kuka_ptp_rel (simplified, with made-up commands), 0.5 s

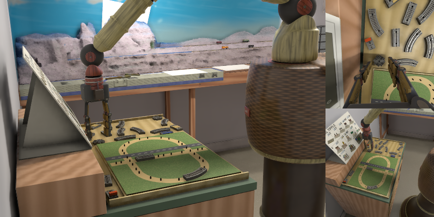R joints -1 55 24 56 0 44 -116, 765 13 57, -1 0 -100, -90 -45 1, 55. Torso joints 410. Base. Camera 595 1295 468, -5 -97 -25, -100 6 -3

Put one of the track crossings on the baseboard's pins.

PTP_REL {A1 0.26, A2 1.50, A3 -0.21, A4 -1.14, A5 0.00, A6 -0.16, A7 -0.25}
